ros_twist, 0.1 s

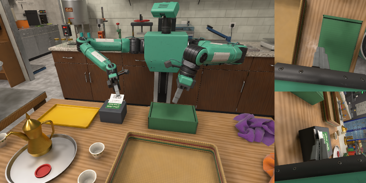R 623 -242 97, 82 42 -39, 43 0 90, 0. L 749 66 167, 14 -28 -95, -99 0 -14, 0. Base. Camera 1366 11 529, -87 -17 -47, -18 98 -2

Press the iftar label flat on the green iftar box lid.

right_twist: {linear: {x: -0.013, y: -0.003, z: 0.123}, angular: {x: -0.04, y: -0.63, z: 0.00}}
right_gripper: {position: 0.000}
left_twist: {linear: {x: 0.000, y: 0.000, z: 0.000}, angular: {x: 0.00, y: 0.00, z: 0.00}}
left_gripper: {position: 0.003}
cmd_vel: {linear: {x: 0.000, y: 0.000}, angular: {z: 0.00}}
